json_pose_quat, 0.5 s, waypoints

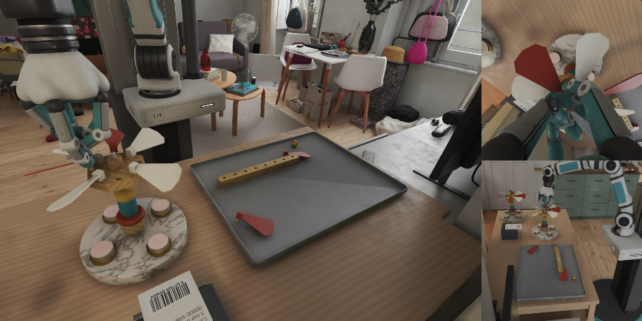R 557 -267 211, 13 -1 -99, 6 100 -1, 25, tips 0 29 98, 13 -4 147, 5 -15 115, -4 -17 113, -10 -3 145. Base. Camera 959 -258 431, -68 47 -56, 55 83 3
{"arm": {"position": [0.557, -0.267, 0.211], "rotation": [0.064, 0.030, 0.997, -0.005], "gripper": 0.025, "thumb": [0.000, 0.029, 0.098], "index": [0.013, -0.004, 0.147], "middle": [0.005, -0.015, 0.115], "ring": [-0.004, -0.017, 0.113], "little": [-0.010, -0.003, 0.145]}, "base": [0.000, 0.000, 0.000]}

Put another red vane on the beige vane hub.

{"arm": {"position": [0.558, -0.267, 0.204], "rotation": [0.053, 0.063, 0.997, -0.008], "gripper": 0.032, "thumb": [0.000, 0.028, 0.100], "index": [0.003, -0.003, 0.141], "middle": [-0.012, -0.017, 0.095], "ring": [0.013, -0.018, 0.096], "little": [-0.002, -0.003, 0.141]}}
